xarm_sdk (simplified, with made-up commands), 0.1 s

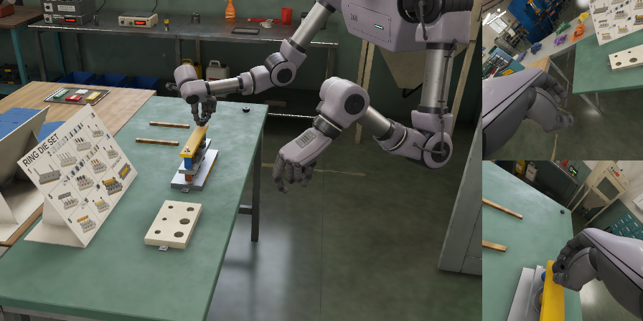R 444 -434 159, 0 -1 -100, -76 -65 1, 25, tips 15 27 124, 22 66 125, 5 67 125, -12 43 56, -28 40 51. L 439 311 314, 0 0 -100, -100 0 0, 36, tips 15 -21 124, 23 -72 125, 5 -72 126, -11 -40 66, -27 -37 59. Base. Camera 873 1113 869, -31 -82 -48, -94 35 2
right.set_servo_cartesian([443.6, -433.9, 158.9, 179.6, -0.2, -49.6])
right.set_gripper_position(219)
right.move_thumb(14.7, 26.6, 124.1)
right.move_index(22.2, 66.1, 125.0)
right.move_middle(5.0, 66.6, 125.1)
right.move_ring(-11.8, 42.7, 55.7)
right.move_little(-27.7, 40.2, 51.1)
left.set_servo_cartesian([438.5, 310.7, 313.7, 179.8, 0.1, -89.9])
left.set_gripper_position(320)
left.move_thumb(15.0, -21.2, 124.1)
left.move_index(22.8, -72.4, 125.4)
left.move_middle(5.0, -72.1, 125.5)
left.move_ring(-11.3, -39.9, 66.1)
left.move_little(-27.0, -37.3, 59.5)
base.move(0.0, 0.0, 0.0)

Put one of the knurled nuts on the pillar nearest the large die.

right.set_servo_cartesian([443.6, -433.9, 158.9, 179.6, -0.2, -45.1])
right.set_gripper_position(102)
right.move_thumb(14.7, 25.6, 124.2)
right.move_index(22.2, 65.1, 125.0)
right.move_middle(5.0, 65.6, 125.1)
right.move_ring(-11.7, 42.8, 55.8)
right.move_little(-27.6, 40.3, 51.2)
left.set_servo_cartesian([438.6, 310.6, 313.7, 179.8, 0.1, -89.9])
left.set_gripper_position(321)
left.move_thumb(15.1, -21.4, 124.5)
left.move_index(23.1, -71.7, 125.5)
left.move_middle(5.0, -71.9, 125.6)
left.move_ring(-11.3, -39.7, 66.0)
left.move_little(-27.1, -37.3, 59.3)
